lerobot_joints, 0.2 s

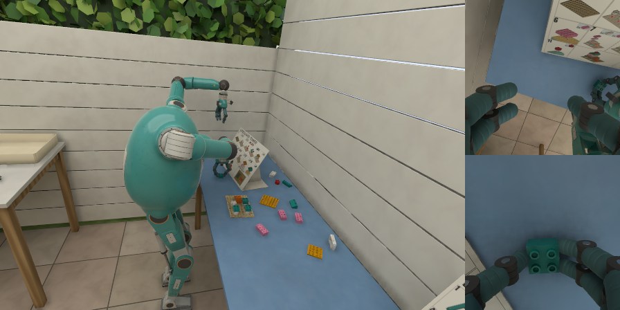R joints 84 -15 -83 54 74 -77 -82, 314 232 28, 0 1 -100, -98 20 0, 26, tips 0 -21 145, 12 22 146, -12 22 147. L joints 80 110 -65 108 -70 92 -53, 341 469 331, -1 0 -100, 30 -95 0, 50, tips 0 34 145, 12 -33 146, -12 -33 146. Torso joints 485. Base. Camera -20 -1117 827, 26 87 -42, 97 -24 9
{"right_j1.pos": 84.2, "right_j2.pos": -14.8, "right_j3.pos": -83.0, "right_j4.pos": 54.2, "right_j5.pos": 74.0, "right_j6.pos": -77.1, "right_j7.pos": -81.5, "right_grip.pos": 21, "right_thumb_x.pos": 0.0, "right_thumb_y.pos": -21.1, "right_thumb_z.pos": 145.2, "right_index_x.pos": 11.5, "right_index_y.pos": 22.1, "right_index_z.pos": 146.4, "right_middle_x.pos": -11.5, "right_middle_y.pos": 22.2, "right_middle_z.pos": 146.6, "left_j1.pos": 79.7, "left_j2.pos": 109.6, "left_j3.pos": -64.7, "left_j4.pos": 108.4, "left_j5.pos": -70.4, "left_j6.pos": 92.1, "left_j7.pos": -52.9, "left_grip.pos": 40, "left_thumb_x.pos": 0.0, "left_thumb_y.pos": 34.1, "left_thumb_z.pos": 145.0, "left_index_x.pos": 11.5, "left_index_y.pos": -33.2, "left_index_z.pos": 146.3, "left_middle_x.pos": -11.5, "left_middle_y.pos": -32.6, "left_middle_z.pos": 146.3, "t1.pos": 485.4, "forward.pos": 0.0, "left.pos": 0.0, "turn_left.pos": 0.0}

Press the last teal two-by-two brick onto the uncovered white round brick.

{"right_j1.pos": 86.6, "right_j2.pos": -9.5, "right_j3.pos": -80.4, "right_j4.pos": 63.7, "right_j5.pos": 75.2, "right_j6.pos": -81.0, "right_j7.pos": -78.3, "right_grip.pos": 9, "right_thumb_x.pos": 0.0, "right_thumb_y.pos": -4.3, "right_thumb_z.pos": 138.8, "right_index_x.pos": 11.5, "right_index_y.pos": 8.8, "right_index_z.pos": 142.6, "right_middle_x.pos": -11.5, "right_middle_y.pos": 8.9, "right_middle_z.pos": 142.8, "left_j1.pos": 79.8, "left_j2.pos": 109.6, "left_j3.pos": -64.7, "left_j4.pos": 108.5, "left_j5.pos": -70.4, "left_j6.pos": 92.1, "left_j7.pos": -52.8, "left_grip.pos": 40, "left_thumb_x.pos": 0.0, "left_thumb_y.pos": 34.4, "left_thumb_z.pos": 145.0, "left_index_x.pos": 11.5, "left_index_y.pos": -33.5, "left_index_z.pos": 146.3, "left_middle_x.pos": -11.5, "left_middle_y.pos": -32.9, "left_middle_z.pos": 146.3, "t1.pos": 485.5, "forward.pos": 0.1, "left.pos": 0.0, "turn_left.pos": 0.0}
